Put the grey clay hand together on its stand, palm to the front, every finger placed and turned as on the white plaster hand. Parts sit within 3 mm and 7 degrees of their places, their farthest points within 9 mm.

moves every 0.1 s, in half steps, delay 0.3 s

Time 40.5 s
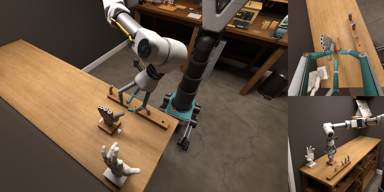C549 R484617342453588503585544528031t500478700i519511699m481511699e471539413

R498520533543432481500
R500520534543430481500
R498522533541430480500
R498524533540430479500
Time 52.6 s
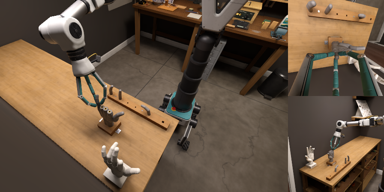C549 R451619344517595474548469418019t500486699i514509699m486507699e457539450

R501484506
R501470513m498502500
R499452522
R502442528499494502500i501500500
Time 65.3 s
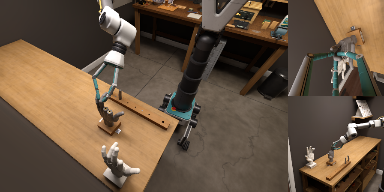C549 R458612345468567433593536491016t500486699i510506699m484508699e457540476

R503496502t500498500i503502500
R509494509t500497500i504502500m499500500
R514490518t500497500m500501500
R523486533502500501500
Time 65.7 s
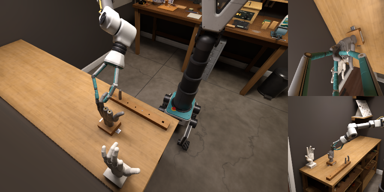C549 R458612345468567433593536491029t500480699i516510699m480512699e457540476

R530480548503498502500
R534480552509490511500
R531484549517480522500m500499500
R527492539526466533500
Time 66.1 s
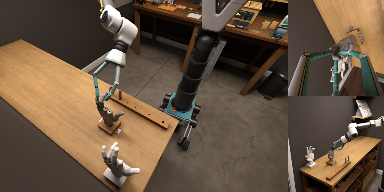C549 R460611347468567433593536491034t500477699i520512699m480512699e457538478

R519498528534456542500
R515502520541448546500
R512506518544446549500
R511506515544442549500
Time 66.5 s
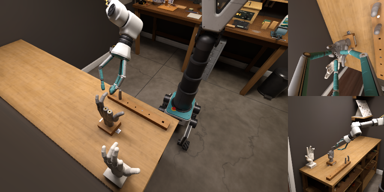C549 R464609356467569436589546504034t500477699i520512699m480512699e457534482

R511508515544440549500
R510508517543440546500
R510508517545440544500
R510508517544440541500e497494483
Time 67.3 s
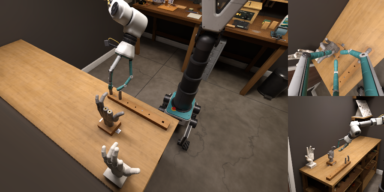C549 R467612363465580451523558578034t500477699i520512699m480511699e456534476

R508512516546434535500
R510512517547432534500
R510512514548430532500
R510512514548430529500
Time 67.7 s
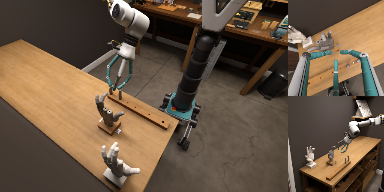C549 R468615365464583458485540591034t500477699i520512699m480511699e456534473

R510512514548428529500
R508514516547428526500
R508514516549428525500
R508514513548430522500
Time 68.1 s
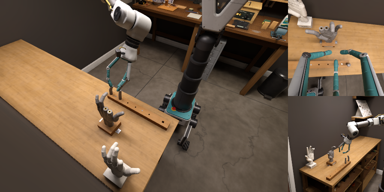C549 R469618368463586466444508582034t500477699i520512699m480511699e455535469

R508514513548430519500
R508516513549430518500
R507516515547428516500e499490474
R507516515548428515500e499492474
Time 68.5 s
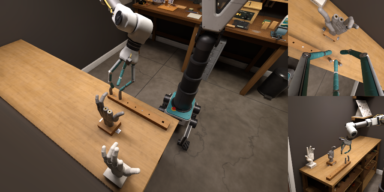C549 R470621372462589476414475545034t500477699i520512699m480511699e455535464

R506516512548428512500e500494473
R508518513549428510500
R506518512547426509500
R506520512549426508500
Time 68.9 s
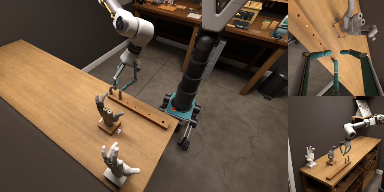C549 R471624374461591484408461504034t500477699i520512699m480511699e455534460

R506522512548428505500
R505528511544438504500
R502538511536448501500
R499552509524464500500
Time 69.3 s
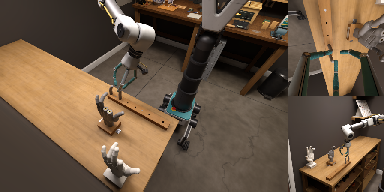C549 R471628377460592493420462455034t500477699i520512699m480511699e456534454

R494562508514480500500
R495564507
R495558504
R496542502
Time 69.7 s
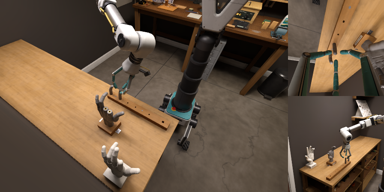C549 R471635379460592501441475423034t500477699i520512699m480511699e457537449

R499528502
hold
hold
hold
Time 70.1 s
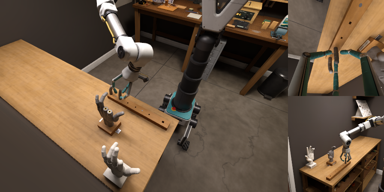C549 R470645380460591502443477421034t500477699i520512699m480511699e458540447

R502498501
hold
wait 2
R503498500500498500500t500502500i499499500m502499500
R501500498t500505500i496498500m504498500
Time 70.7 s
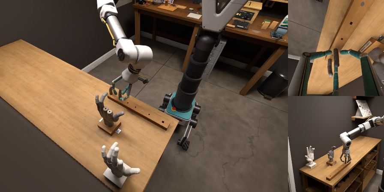C549 R469646380460592502443476421034t500477699i520512699m480511699e458541447

hold
Rt500505500i496498500m504498500
Rt500505500i497498500m504498500
Rt500505500i497498500m504498500
Rt500505500i497498500m504498500
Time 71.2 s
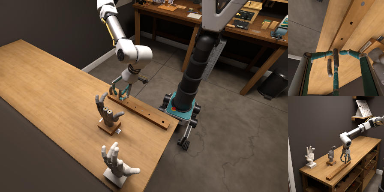C549 R469647380460592502443477421027t500481699i517510699m483510699e458541447

Rt500505500i497498500m504498500
R502490501t500501500i500499500m500499500
R502482501t500506497i492495497m508495497
R502470501t500512495i484491494m515491494
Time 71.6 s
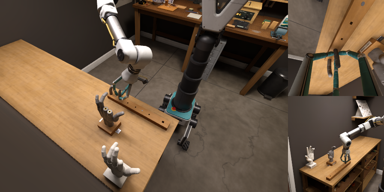C549 R469647380460592502443477421018t500486700i514508699m487508700e458541447

R504462501t500517493i479488491m521488491
R503462502
R502468501t500514495m519490492
Ri480487491
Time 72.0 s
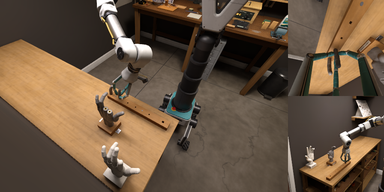C549 R469645380460592501444477421015t500488699i513508699m488507699e458540448

Rm520491491
hold
R503496500
hold
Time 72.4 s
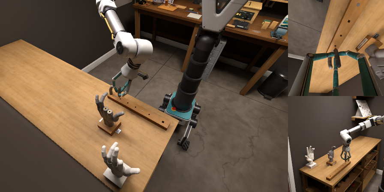C549 R469639380460592501444476421013t500489698i512508699m489505699e457538449

Ri480486491m519492492
R504492498
R505480496499498502500
R508460486500496500500
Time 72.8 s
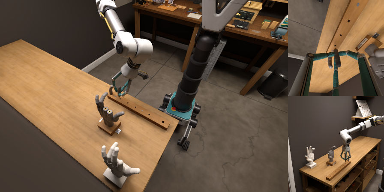C549 R469639380460592502444477421013t500489698i513508699m489505698e457538449

R511436471498494499500
R513416455497492498500m520493493
R515406442497490498500
R512404428495490497500e500464468
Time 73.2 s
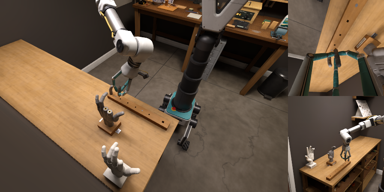C549 R470637379460591501444476420013t500489698i513508699m490506698e457537449

R512404418496490495500
R506410409496490495500
R501416402497488498500
R493430399497490498500
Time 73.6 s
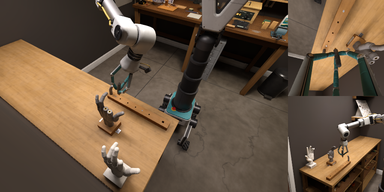C549 R472622369461592497448476418013t500489698i513508699m490506699e457532445

R484444395496490499500
R476464402
R473486414497496500500
R476504437
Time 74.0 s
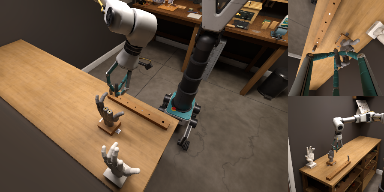C549 R472608353464593493453475415013t500489698i513508699m490506699e458527436

R485516462497498500500
R494520484t500512496m520493492
R500516497
R502510501
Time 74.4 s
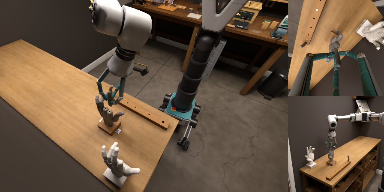C549 R467605336465593491455475414013t500489698i513508699m490506699e462526425

hold
hold
hold
hold
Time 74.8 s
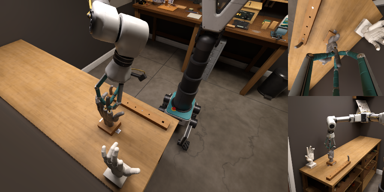C549 R466608335465593490455474414013t500489698i513507699m490506699e462528425

hold
R503498502498504499500
R502500504497506498500
R500504503497508498500t501512496i478488490m520493492
R500506503497506498500
R502506501
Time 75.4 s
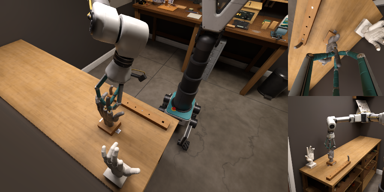C549 R466609335465593490454474415013t500489698i513507699m490506699e462528425

R503504502
R503502502
hold
hold
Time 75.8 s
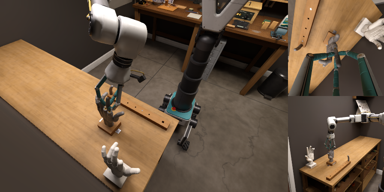C549 R466610335466593490452473417013t500489698i513508699m490507699e462528426

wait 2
R503504500t501511497i478487490
R503508500
R504512501
R503514502502500501500
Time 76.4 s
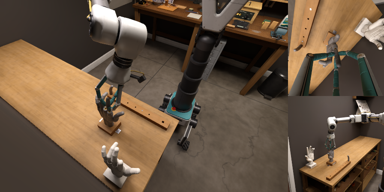C549 R466610335466593489451473417013t500489698i513508699m490507699e462529426

R502516501
R502516501
R502516501
R502516501
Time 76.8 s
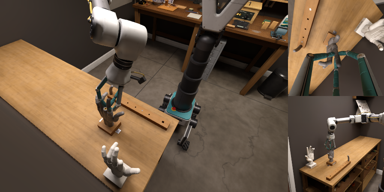C549 R466612335466593490451473417013t500489698i513508699m490507699e462529425

R502516501
R502520501
R500498500
hold
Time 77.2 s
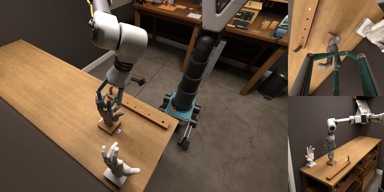C549 R466614335466593490452473417013t500489698i513508699m490507699e462530425

Rt501509498i479485490m520492492
hold
hold
Rt501510497
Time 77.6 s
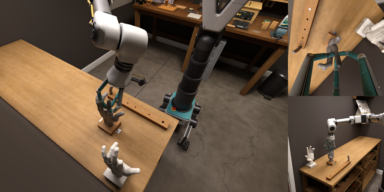C549 R466614335466593490452473417013t500490698i513509699m490507699e463530425

Rt501508497i484489493m515495494
R502498501t500503499i494496498m505498498
Rt500499500i501500500m499500500
Rt500498500i501500500m499501500
Rt500498500i501500500m499501500
Rt500498500i501501500m498501500
R503496502t500493500i505503500m495503500
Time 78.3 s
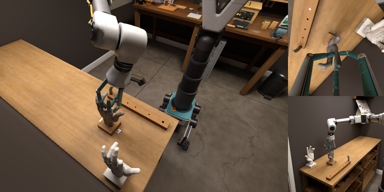C549 R466614335466593490452474417017t500487699i515509699m488508699e462530425

Rt500492500i506503500m495502500
Ri504502500m496502500
Rt500497501i500499501
R503492500m498500501
R506482499m499500500
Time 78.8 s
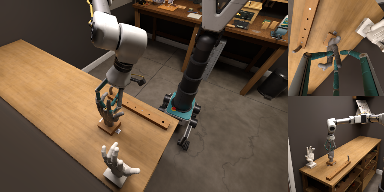C549 R466614335466593490452473417029t500480699i520512699m483510699e462530425

R507466500
R511448498
R513434502500502500500
R515426506500504500500
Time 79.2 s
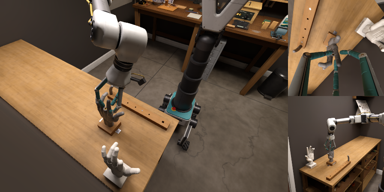C549 R467612335466593490452473417031t500478700i519511700m482511699e462529425

R518436520499514502500
R521456540497526505500
R519486560494542508500
R514514576491558513500
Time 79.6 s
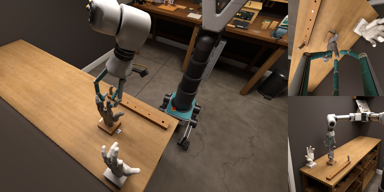C549 R468602336465593490450473417031t500478700i519511700m482511699e462526425

R508538589488568516500
R503554593484572518500
R495562593483574520500
R491568592479572522500
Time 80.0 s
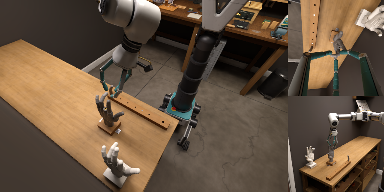C549 R470601348458591497430465438031t500478700i519511700m482511699e461526429

R488572590478572524500
R486574588477570525500
R486578586476566527500
R482580583475564529500
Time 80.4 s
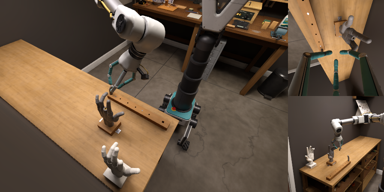C549 R468611362449586506417453471031t500478700i519511700m482511699e460530432

R481578575476556527500
R478570565482544522500
R480560549487528515500
R480548535
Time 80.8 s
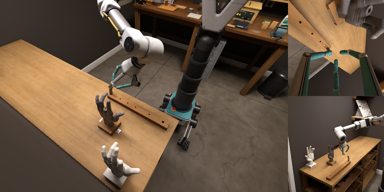C549 R464626379440578517423438515031t500478700i519511700m482511699e460541437

R483534520497506505500
R489522512
R494512505
hold
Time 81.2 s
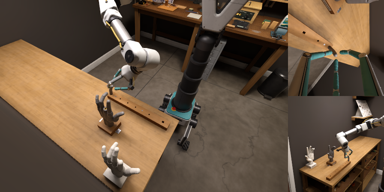C549 R459635386437575520430434528031t500478700i519511700m482511699e461545440

hold
hold
hold
hold
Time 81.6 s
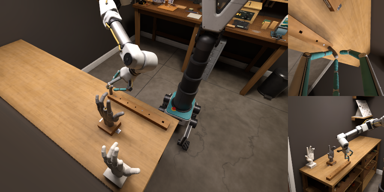C549 R458637387437575521431434528031t500478700i519511700m482511699e461545441

R503498502498500499500t500505500i495497500m503498501
R500498503
Rt500505500i495497499m504498500
Rt500505500i495497500m505497500
Rt500505500i495497500m505497500
R503498502t500505500m505497500
Rt500501500i499499500m505497500
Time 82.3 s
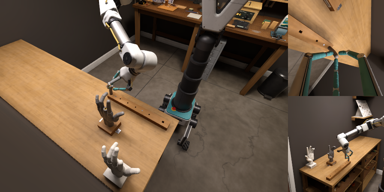C549 R458637387437575520430434529021t500484700i514508700m485509700e460545441

Rt500503499i495497498m504497498
R502492501t500509496i487492494m511493495
R503484500t500515494i480489491m517490492
R503470500t500512496i484491494m514492494
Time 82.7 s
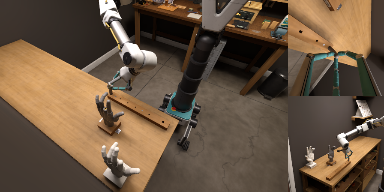C549 R458637387437575520430434529013t500487700i511506700m489506700e460545441

R503460500m514492494
R502460501
R502468501i485490493
R504480501
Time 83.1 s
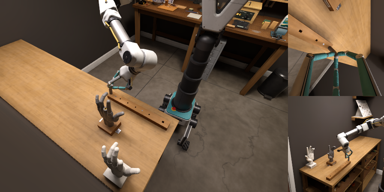C549 R458634387437575520430434529010t500488699i510506700m490506699e460544442

hold
R502494501500502500500
hold
R502498501t500512496i484490493m516492494
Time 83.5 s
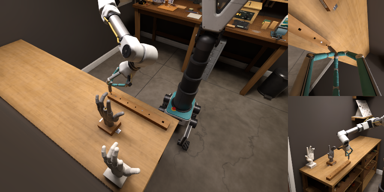C549 R458630387437575520430435529010t500488699i510506700m490505699e459542443

Rt500513496i483489493
R502490497500498500500t500513495i483489492m517492493
R500478493500496500500i482489492m517491493
R496454482501490496500
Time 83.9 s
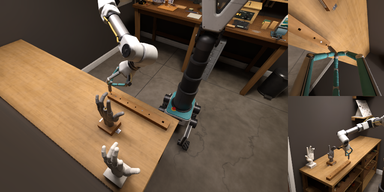C549 R458630387438576520430435530010t500488699i510506699m490506699e459542443

R491428471501482491500t500513495i481488491m518490492
R489406457502472487500t500514495
R488392447502460484500i481487491
R491390440503450482500
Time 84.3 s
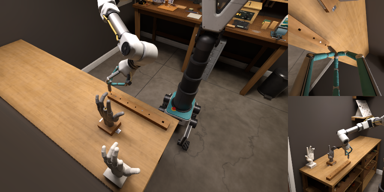C549 R457625385438576518428436527010t500489699i510506700m490506699e458539444

R493390434501440481500t500515495i480487491m519490492
R497394432500434483500i479487490m520490491
R500398428498428486500i479486490m520489491
R502408428497424490500
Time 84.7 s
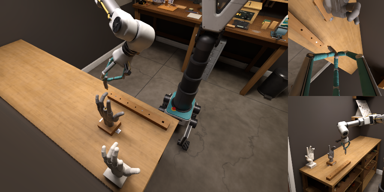C549 R456609375443582505418443507010t500489699i510506699m491506699e456529449

R505416427496422495500
R507428429493422500500
R507440431490422503500
R508456437487424508500
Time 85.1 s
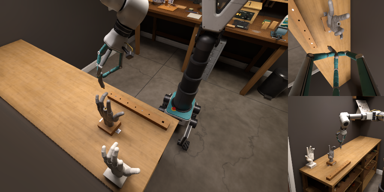C549 R456594363451586485417449477010t500489699i510506699m491506699e454524454

R512476442486426512500
R514502449484430516500
R516530457483436517500
R515554472487450515500
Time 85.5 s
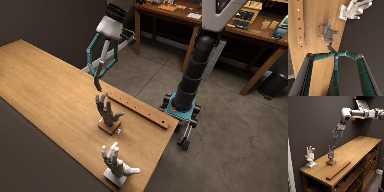C549 R457583348464584459439446442010t500489699i510505699m491506699e454521462

R517568487489466512500
R519566501493480507500
R521550512
R518530516e501500516
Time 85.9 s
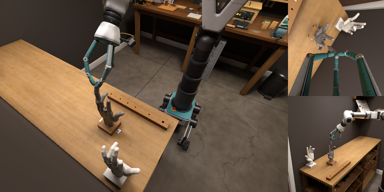C549 R460587340474578443464437431010t500489699i510505699m491506699e454523467

R514514515
R510506510
hold
hold
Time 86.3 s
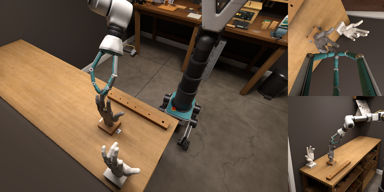C549 R463597341477575438472434430010t500489699i510505699m491506699e454525469

hold
hold
hold
R503500502500502500500
R503502502498502499500
